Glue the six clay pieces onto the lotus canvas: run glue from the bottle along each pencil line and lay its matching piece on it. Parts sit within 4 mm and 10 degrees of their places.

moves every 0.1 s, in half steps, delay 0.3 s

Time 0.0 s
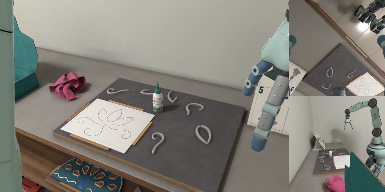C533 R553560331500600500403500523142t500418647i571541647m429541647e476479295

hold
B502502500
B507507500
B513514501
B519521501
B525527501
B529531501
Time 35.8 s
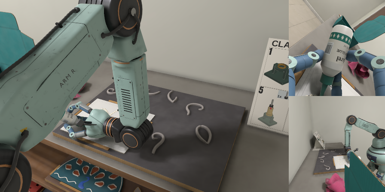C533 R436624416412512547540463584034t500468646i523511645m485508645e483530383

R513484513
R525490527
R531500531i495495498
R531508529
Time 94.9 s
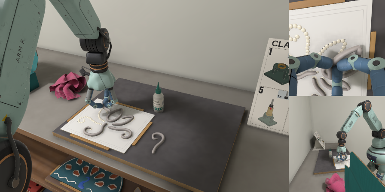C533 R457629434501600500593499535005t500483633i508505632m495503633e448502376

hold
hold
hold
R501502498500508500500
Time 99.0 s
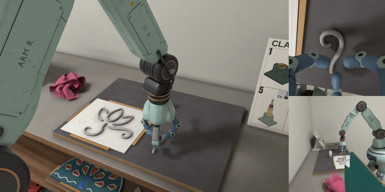C533 R506631394499600500574500433025t500480633i518510632m483510633e471497360

R504528501501492498500
R503532500500494500500
R500526500
R500514500
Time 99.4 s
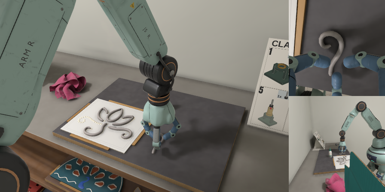C533 R507633394500600500576500435025t500480633i518510632m483510633e471497360

hold
hold
Rt500504500i496498500m504497500
hold
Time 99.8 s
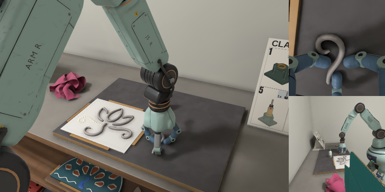C533 R507637394500600500577500436025t500480633i518510632m483510633e474500363

Ri496498500
Rt500504500i496497500m504498500
Rt500504500i496497500m504498500
Rt500504500i496497500m504498500
Rt500499500i498499500m505498500
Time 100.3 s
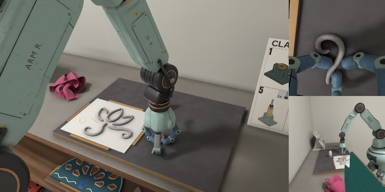C533 R507637394500600500577500436017t500483633i514508632m486508633e474500363

Rt500499500i500500499m505497500
Rt500502499i497498498m502498498
Rt500504498i496498497m502498497
hold
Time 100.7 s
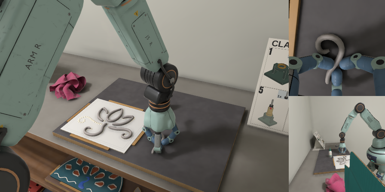C533 R507637394500600500577500436011t500485633i512507633m490506633e474500363

Rm502498498
Ri498497499
hold
hold
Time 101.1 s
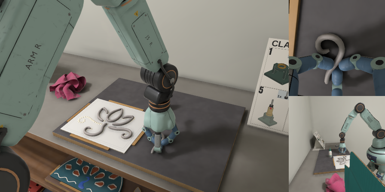C533 R507637394500600500577500436008t500486632i510507632m491506632e474500363

R500492500
R499482502500498500500
R491472506500492500500
R476466512500484500500
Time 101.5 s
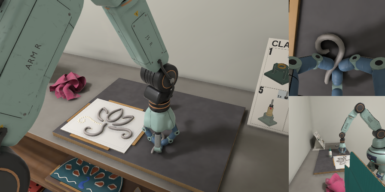C533 R507637394500600500577500436008t500486632i509507632m491506632e474500363

R456466524500470500500
R439472534500458500500
R422478543500446500500
R411482551500438500500
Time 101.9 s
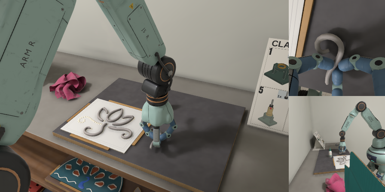C533 R505631395500600500581500441008t500486632i509506632m492506632e470497361

R407488552499434502500
R408494551500434503500
R410498549500436503500
R410502549502436501500
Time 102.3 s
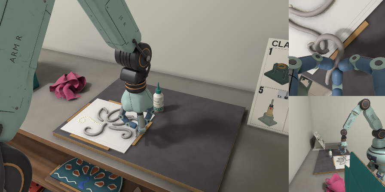C533 R489626404501600500597499476008t500486632i509506632m492506632e461493361

R410508549502438501500i499497498m500497499
R412510549500438500500
R423514545499446502500
R439520534500458503500
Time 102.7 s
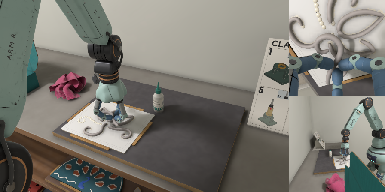C533 R466626417500600501595499532008t500486632i509506632m492506632e450495366

R457522523502470501500
R475520513502482501500
R488514506
hold
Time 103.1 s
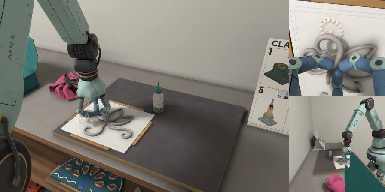C533 R450630425500600500576500565008t500486632i509506632m492506632e445499372

hold
hold
hold
R502506501500502500500
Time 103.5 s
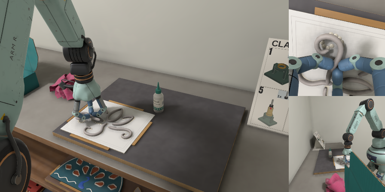C533 R448632427500600501573500569008t500486632i509506632m492506632e445500374

R502514501500506500500
R500516500
R501514498
R501512498
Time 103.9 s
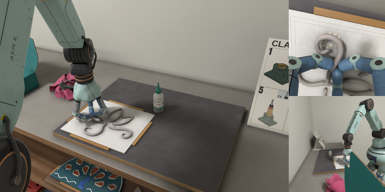C533 R448633427500600501574500568008t500486632i509506632m492506632e445500374

R500510500i499498499m500498500
R499506502t500501500i500499500m500499500
Rt500499500i501501500m499501500
Rt500497500i503502500m497502500
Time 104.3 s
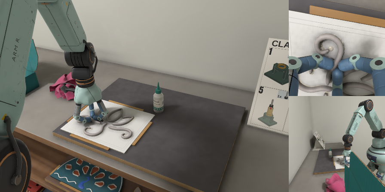C533 R448635427500600501575500567008t500486632i509506632m492506632e445502376

Rt500495500i504502500m496503500
hold
Rt500499500m496503502
Rm496503502
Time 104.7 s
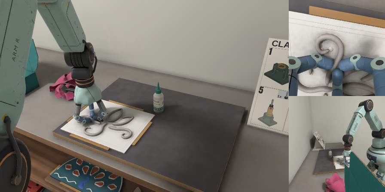C533 R448636427500600501575499567012t500483633i511508632m491506631e445502376

Rm495503503
R503502500m495504503
hold
R501502498m495504504
hold
Rm495504503
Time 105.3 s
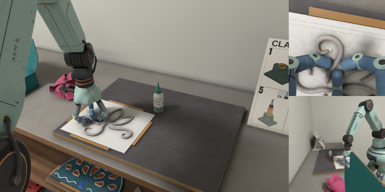C533 R448636427500600501575499567015t500482633i513508632m489507631e445502376

hold
R502500501t500495500i506503500m489507503
R502488501t500485501i516509503m476514504
R502472501t500483507i521511511m466520512
R500450500t500483510m468520511
R498434499i511506508m489506507
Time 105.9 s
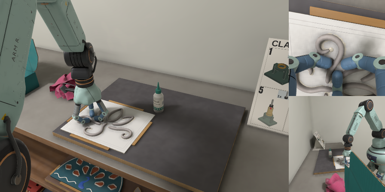C533 R448635427500600500575500567022t500480633i515510632m484510632e445502376

R492418501m505496501
R488410503t500498502i502501501m511493500
R484408505t500498501
R481410505t500499500m504497500
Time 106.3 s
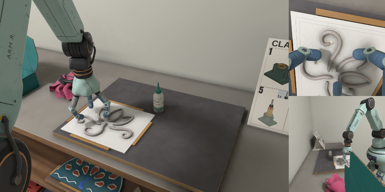C533 R448623427500600501575500567073t500461642i535520643m454528644e444495367

R479412504t500499500
R479420504
R485440503
R490458503
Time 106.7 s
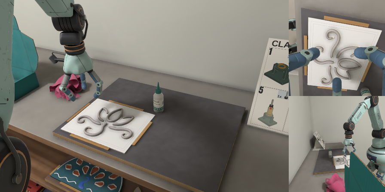C533 R444603428500600501574500567067t500459644i536521644m463521644e442487357

R496480502
hold
hold
hold
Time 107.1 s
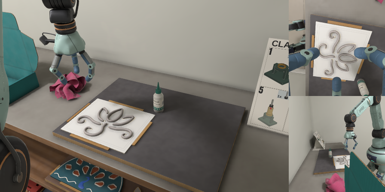C533 R441592428500600501574500567067t500459644i536521644m464521644e441485353

hold
hold
hold
hold
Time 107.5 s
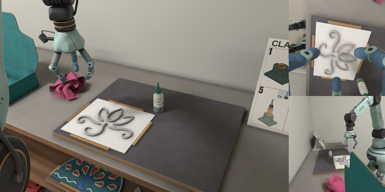C533 R441591428500600501574500567067t500459644i536521644m464521644e441485353

hold
hold
hold
hold
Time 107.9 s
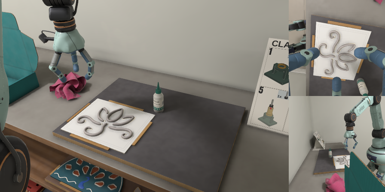C533 R441591428499600501574500567067t500459644i536521644m464521644e441485353

hold
hold
hold
hold
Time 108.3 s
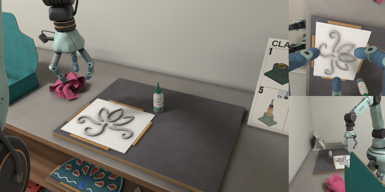C533 R441591428499600501574500567067t500459644i536521644m464521644e441485353

done
